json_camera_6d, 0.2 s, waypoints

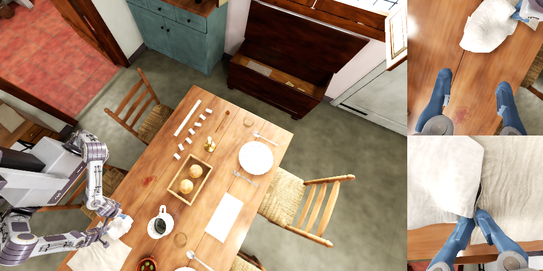R -600 581 1034, -2 32 95, -37 88 -30, 2. L -465 427 926, -6 54 84, -91 -38 18, 59. Base. Camera 1927, -5 -34 -94
{"right": {"position": [-0.600, 0.581, 1.034], "rotation": [0.927, 0.360, -0.102, -0.374, 0.877, -0.302], "gripper": 0.002}, "left": {"position": [-0.465, 0.427, 0.926], "rotation": [-0.416, 0.751, -0.512, -0.907, -0.380, 0.180], "gripper": 0.059}, "base": [0.000, 0.000, 0.000]}

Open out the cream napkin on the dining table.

{"right": {"position": [-0.597, 0.570, 1.005], "rotation": [0.919, 0.384, -0.093, -0.393, 0.870, -0.297], "gripper": 0.000}, "left": {"position": [-0.465, 0.427, 0.926], "rotation": [-0.416, 0.751, -0.512, -0.907, -0.379, 0.181], "gripper": 0.059}, "base": [0.000, 0.000, 0.000]}
